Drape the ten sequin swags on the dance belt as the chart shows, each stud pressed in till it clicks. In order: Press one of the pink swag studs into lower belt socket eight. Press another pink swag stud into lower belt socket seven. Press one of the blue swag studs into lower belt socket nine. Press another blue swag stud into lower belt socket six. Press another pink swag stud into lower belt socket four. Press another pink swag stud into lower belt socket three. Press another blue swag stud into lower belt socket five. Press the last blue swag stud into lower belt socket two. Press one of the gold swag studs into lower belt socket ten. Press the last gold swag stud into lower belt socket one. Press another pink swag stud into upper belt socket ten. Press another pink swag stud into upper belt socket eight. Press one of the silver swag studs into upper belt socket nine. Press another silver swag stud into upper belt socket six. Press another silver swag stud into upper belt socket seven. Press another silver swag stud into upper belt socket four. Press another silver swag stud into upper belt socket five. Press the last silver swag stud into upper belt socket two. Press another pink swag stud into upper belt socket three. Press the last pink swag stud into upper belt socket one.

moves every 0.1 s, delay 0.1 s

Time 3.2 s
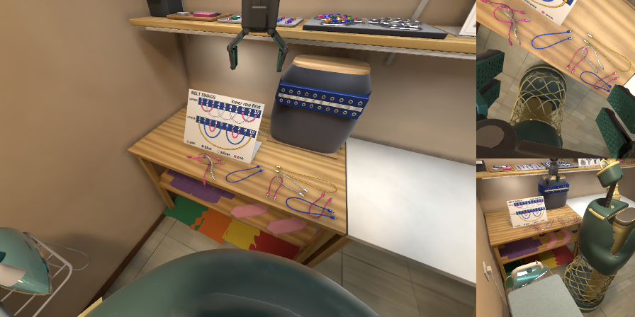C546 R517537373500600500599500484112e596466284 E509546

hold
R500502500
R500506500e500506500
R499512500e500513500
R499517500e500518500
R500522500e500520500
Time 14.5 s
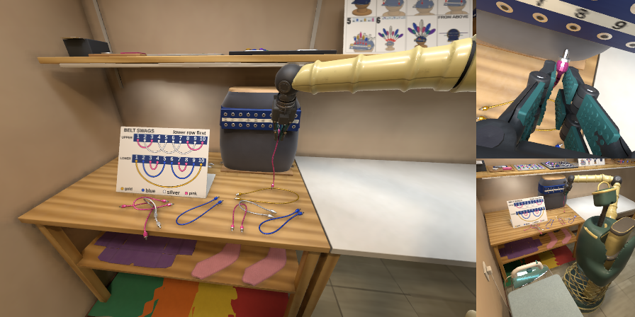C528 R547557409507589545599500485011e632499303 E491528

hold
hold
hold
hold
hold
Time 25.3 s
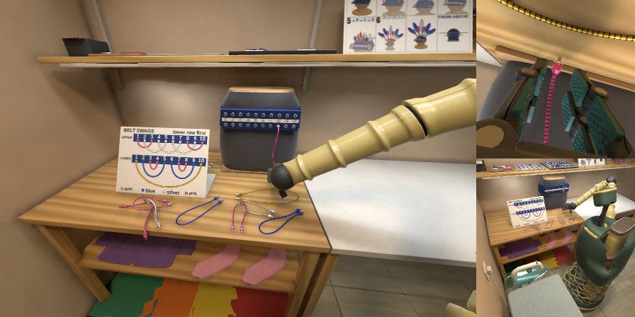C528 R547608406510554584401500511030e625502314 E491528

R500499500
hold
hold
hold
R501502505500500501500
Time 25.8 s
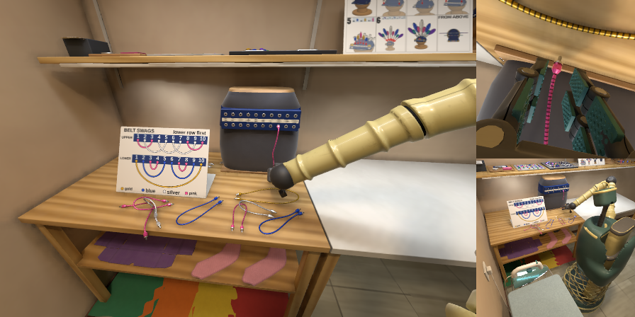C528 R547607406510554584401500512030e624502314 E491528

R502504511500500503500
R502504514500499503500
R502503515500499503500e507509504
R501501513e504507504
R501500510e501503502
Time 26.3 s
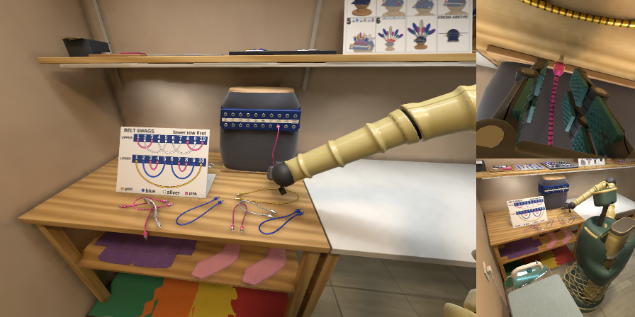C528 R548609413507555583401496511030e626505316 E491528

R501499505e500501501
R500499501
hold
R499500500500500500470
hold
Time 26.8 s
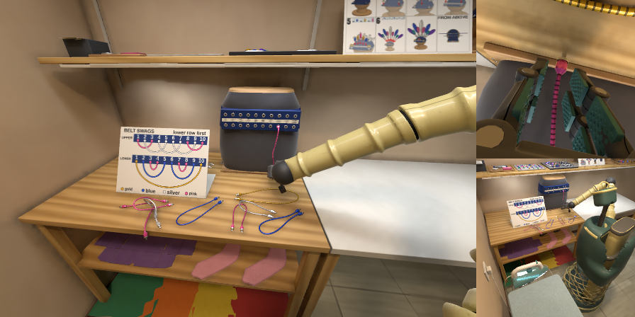C528 R548609415507554584401495511030e627506317 E491528

hold
hold
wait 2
R499496492
R498491484499501501500
R496480474498506508500e511493482
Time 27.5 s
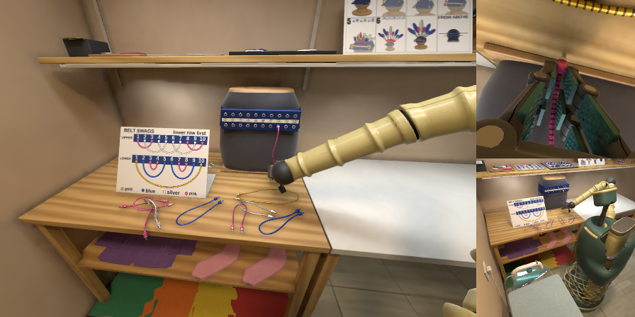C528 R548609414507555584401495511012e627506316 E491528

R494470470497512516500e517494476
R494466478495518524500e517496478
R494467490494523530500e515500485
R494470497493526531500e511503491
R494472499494527530500e508504495
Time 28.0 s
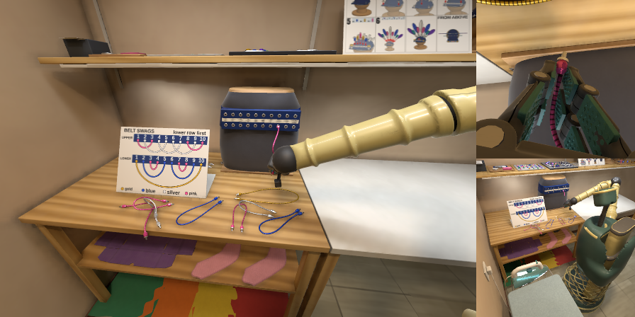C528 R545594403507562578414464537012e635503306 E491528

R494473500496528530500
R495475500497529529500
R496477500498529528500
R496478500499530528500e503503500
R496480500499530528500
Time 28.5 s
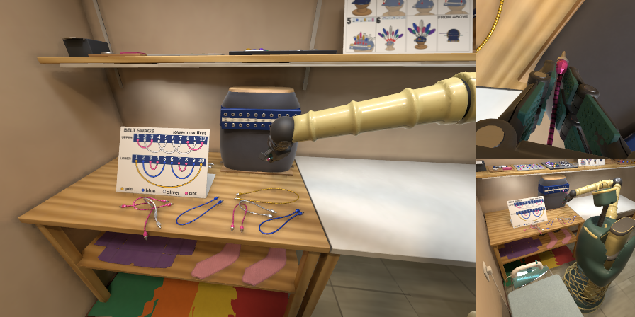C528 R543580402508573568476435572012e637504304 E491528

R497481500500530527500
R496481500501531527500e499498500
R496482499501532526500e498498501
R497483500501532526500e497498500
R497483500501531526500e497497499
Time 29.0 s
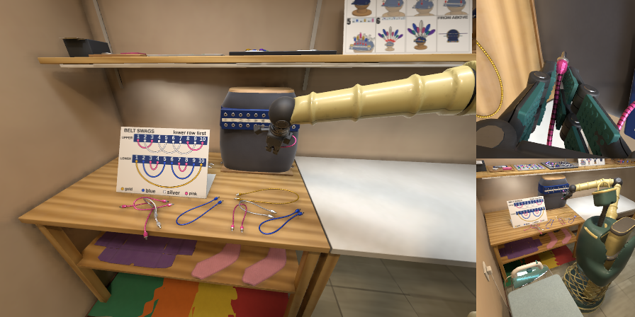C528 R541569402508577564553442563012e637504304 E491528

R497483500501532526500e497496499
R496483500502532526500e496495499
R496484501502532525500e496495499
R498484503501530523500e495495500
R499488513501523517500e493497504
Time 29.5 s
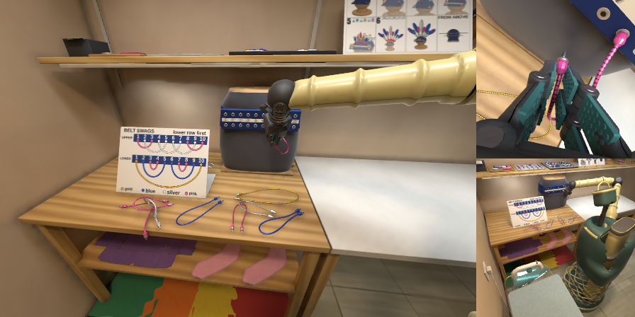C528 R539560402508579561597481513012e635502303 E491528

R500492522501515511500
R501497523500507506500
R502499518501502502500
R501499509
R500499503
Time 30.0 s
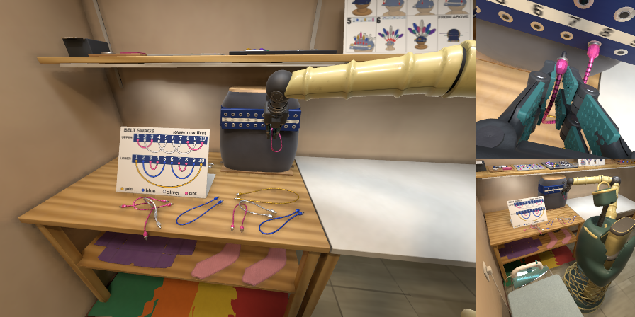C528 R540556412508580560599500487012e632501306 E491528

R500499500500500500500
hold
R499500500
R498498502500501500500
R497497505
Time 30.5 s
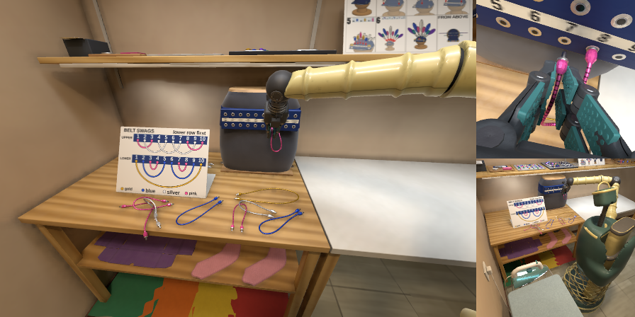C528 R540556413508579560599500488012e631501306 E491528

R498498506
R499499505
hold
hold
hold
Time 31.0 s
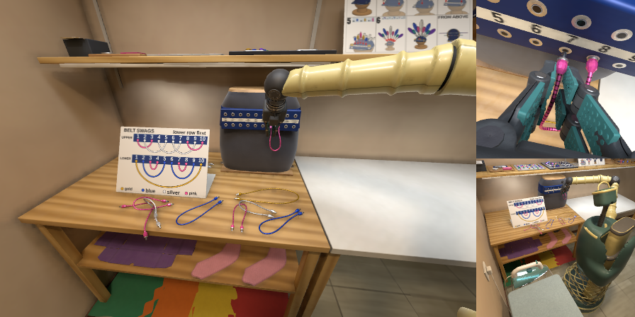C528 R539555415508580560599500487012e629500308 E491528

R500500502
R500500504
R500500504e500503504
R500501505
R500501505500500500500
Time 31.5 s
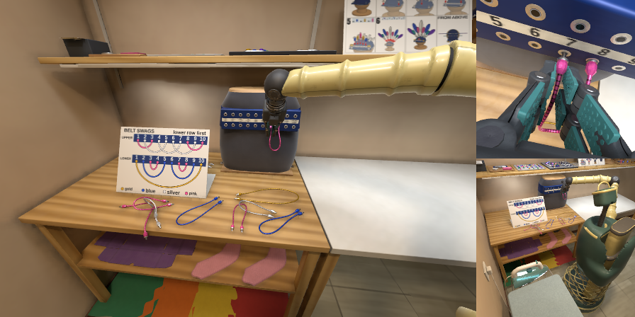C528 R540555416508580560599500486012e629501308 E491528

R500501506
R501501507
R501502508
hold
hold
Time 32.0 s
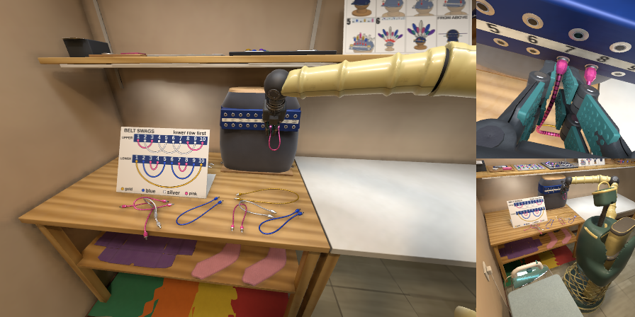C528 R540555418508580560599500486012e629501310 E491528

R500501502500500500510
R500500500
hold
hold
hold
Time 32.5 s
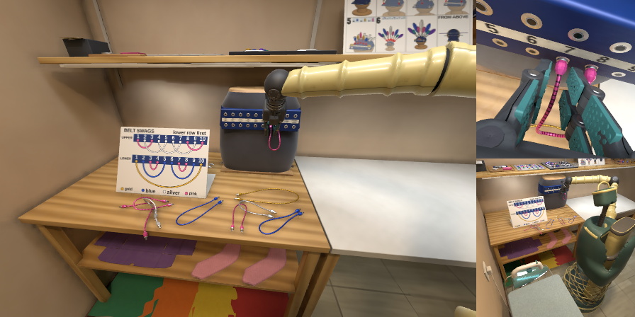C528 R540555418508580560599500486022e629501309 E491528

hold
hold
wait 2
R499492494
R496486487499501500506
R487485474497503502500e497492493
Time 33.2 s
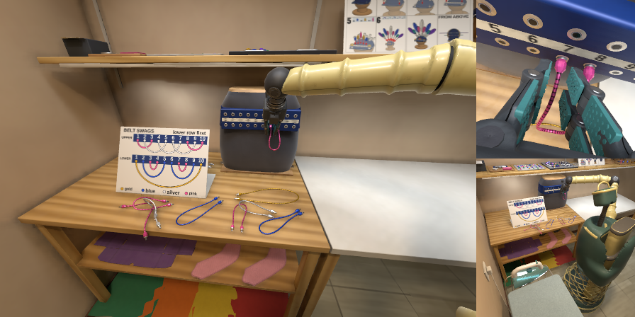C528 R540553416508580560599500486022e629501308 E491528

R475492464495506505500e493490495
R465506460492509507500e484488500
R458519459489511508500e477488507
R455528461488513508500e474490512
R455532463488513508500e472492515
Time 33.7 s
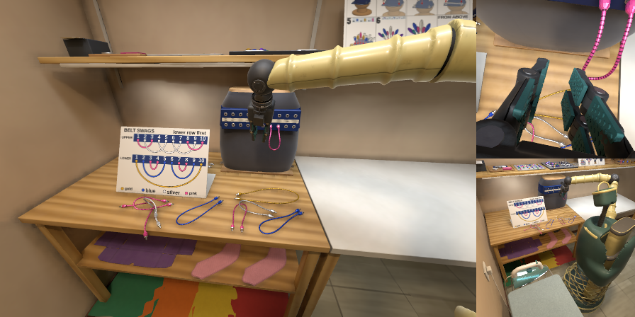C528 R523555396507588548595508471028e623495307 E491528

R456536467487513508500e470496518
R458540471487514508500e469499522
R460546476487514507500e468503525
R462550480487514506500e467508528
R463552484487514505500e467513530
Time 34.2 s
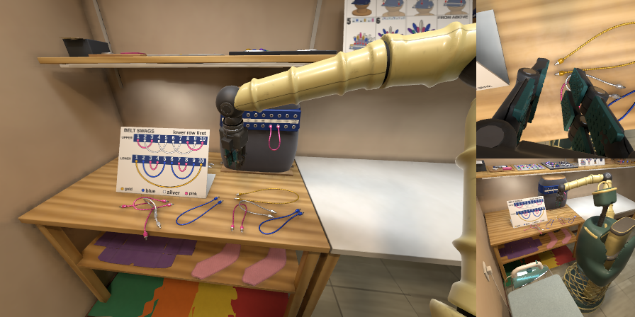C528 R500577381504597525583511445028e606492318 E491528

R464553486488514505500e467515531
R466552487488514504500e468517530
R469547489489513503500e470519528
R477536492492510503500e478516521
R486523494495506502500e487511513
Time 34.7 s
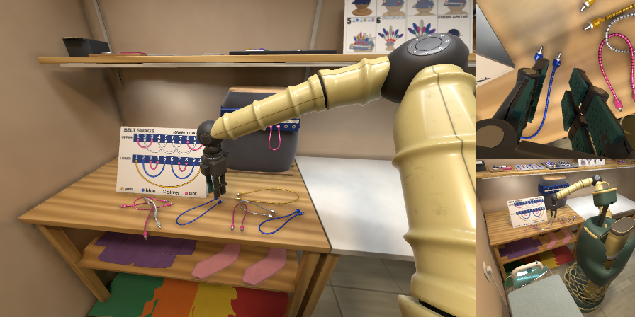C528 R482604374501600503565502424028e587500333 E491528

R493510496497503501500
hold
hold
R500500500
R500501500500500500491
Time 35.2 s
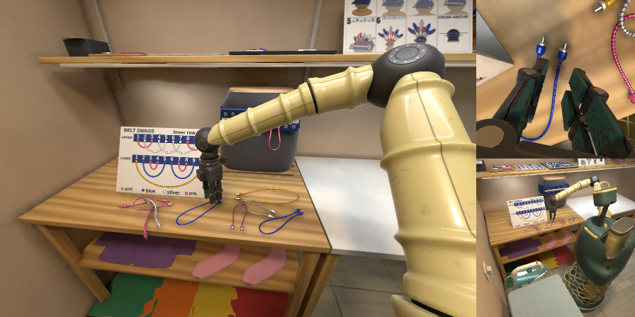C528 R479608373500600499562500422028e583503337 E491528

R501507500501499500500
R501512500
R501517500500498500500
R501520499e500510508
R501516499
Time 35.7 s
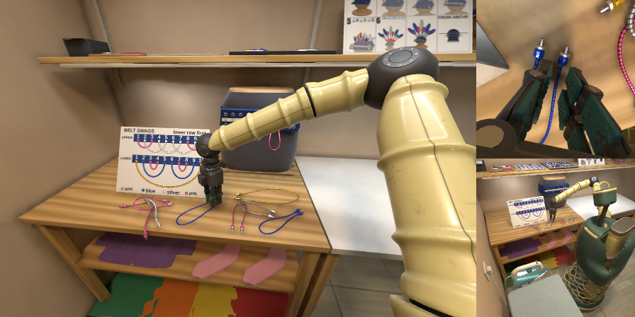C528 R480614373500600500564500423019e583504338 E491528

R501510500
hold
hold
R500500500500500501481
hold
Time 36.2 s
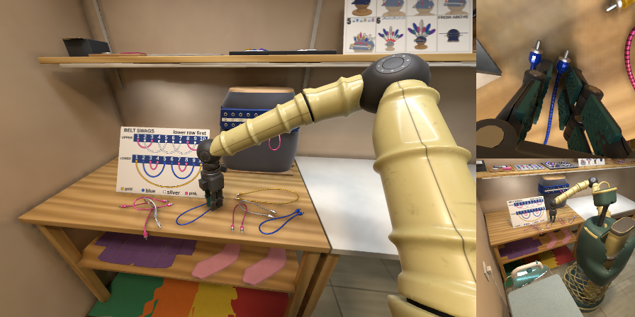C528 R480618373500600500564500423018e582507340 E491528

hold
hold
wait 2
R500491499501500499500
R500481498502499499500
R500471497503499500500e506486488
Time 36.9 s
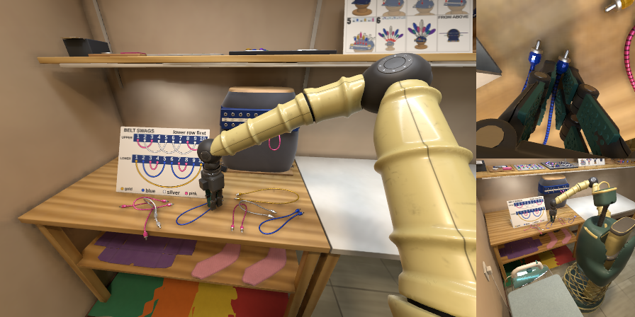C528 R480617372500600500564501423011e583506339 E491528

R502465497503499500500e509485485
R503462497504499499500e509483483
R504460497504499499500e509483482
R507456500505498499500e511482479
R510450502506497499500e514481476
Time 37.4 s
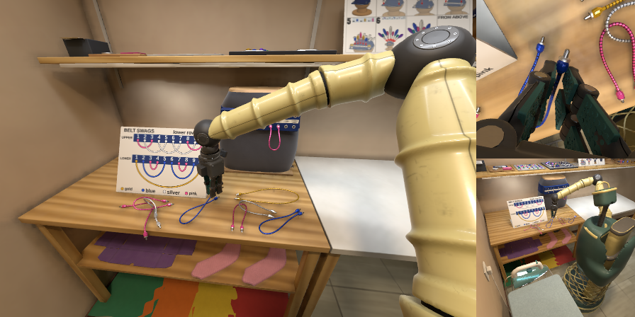C528 R482597371500600507566505425011e587497331 E491528

R514444503507497498500e517481474
R516440504507497498500e518481473
R517439505508497498500e517482472
R518439505508496497500e516484473
R518439505508496497500e515486474
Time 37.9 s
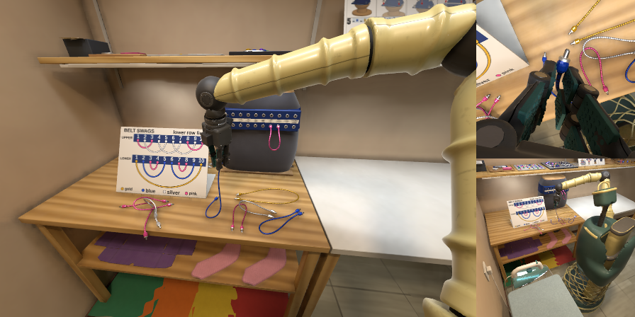C528 R489567373501598521570514430011e597487316 E491528

R517440506508497497500e513487475
R518440506508497497500e512489476
R520441506508497497500e513491477
R531450508507496497500e520497479
R543461511505496497500e530504482
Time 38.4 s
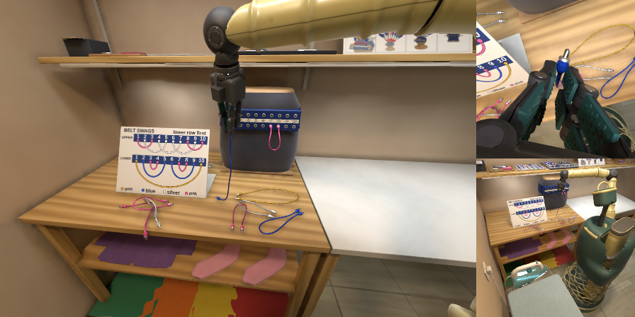C528 R499536375504594534575520437011e605481302 E491528

R554479513503497498500e538512486
R560494514501497498500e543519489
R561502515500496498500e543524491
R560506515500495497500e542526492
R554520513500492496500e540529494
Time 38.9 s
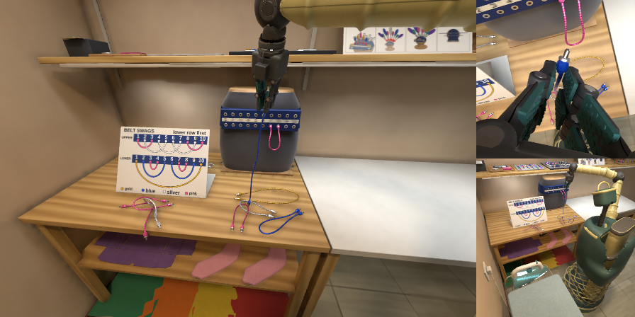C528 R530522383504591540581521445011e626489295 E491528

R545535511501488494500e537532497
R531550508501485491500e531531501
R518557503501482490500e525529504
R510551494501478489500e522526501
R509539491501478489500e519522499
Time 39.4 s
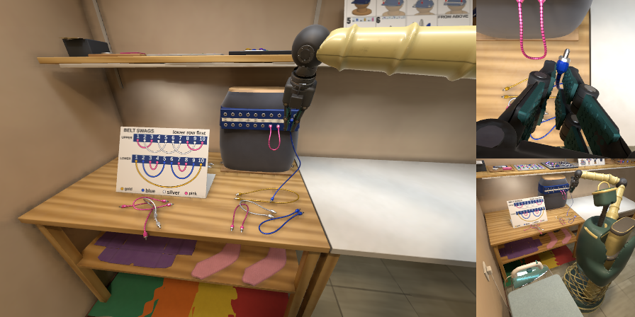C528 R551543387505590543594510467011e645505294 E491528

R508521516500486493500e505513508
R506510545499495497500e490504520
R504506553499499499500e485500523
R504504543501500500500
R503502530
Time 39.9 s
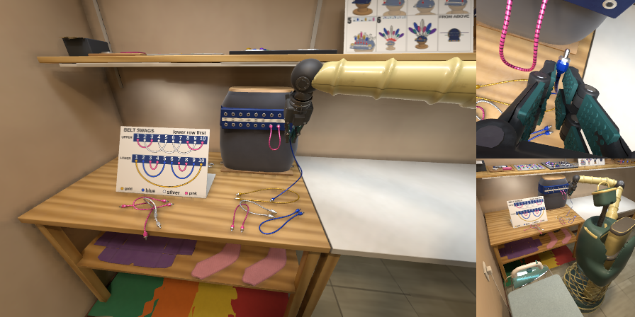C528 R556556400506590543599499489011e646511300 E491528

R502503522
R500502512
hold
hold
hold
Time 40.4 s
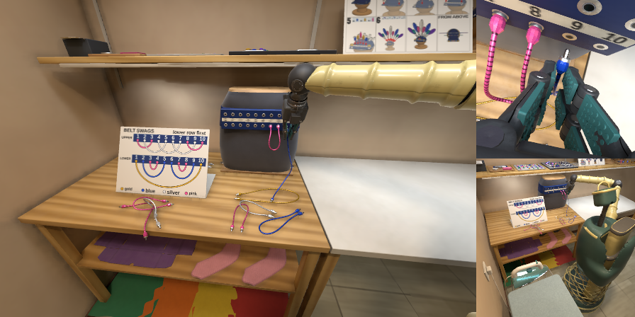C528 R557557411506589545599499489011e642511305 E491528

hold
hold
hold
hold
hold
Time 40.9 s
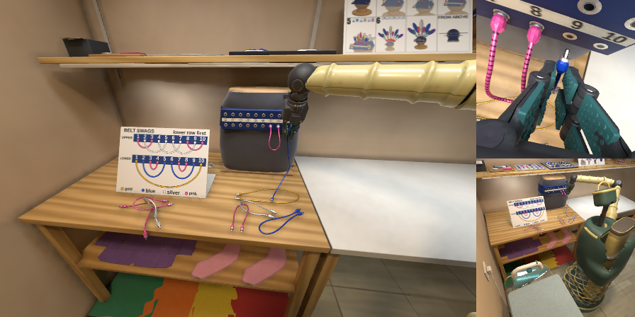C528 R557557411505589545599499489011e642511305 E491528

hold
hold
hold
hold
hold
